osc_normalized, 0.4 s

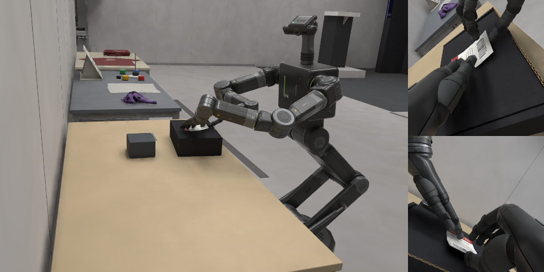R 524 9 116, 72 -6 -69, 68 -12 72, 16, tips 15 31 125, 21 62 125, 4 62 125, -13 63 122, -27 65 109. L 600 103 64, 1 -8 -100, -8 99 -9, 30, tips 56 -104 74, 27 -144 97, 5 -153 102, -17 -145 97, -39 -123 85. Base. Camera 1076 1607 594, -30 -90 -31, -95 30 5

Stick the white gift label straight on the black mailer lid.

[-0.081, -0.231, 0.055, -0.026, 0.082, 0.040, 0.66, 0.000, 0.000, 0.000, 0.000, 0.000, 0.000, 0.000, 0.000, 0.000, 0.000, 0.000, 0.000, 0.000, 0.000, 0.000, 0.000, 0.003, 0.000, 0.000, 0.000, 0.000, 0.45, 0.000, 0.000, 0.000, 0.000, 0.000, 0.000, 0.000, 0.000, 0.000, 0.000, 0.000, 0.000, 0.000, 0.000, 0.000, 0.000, 0.000, 0.000]
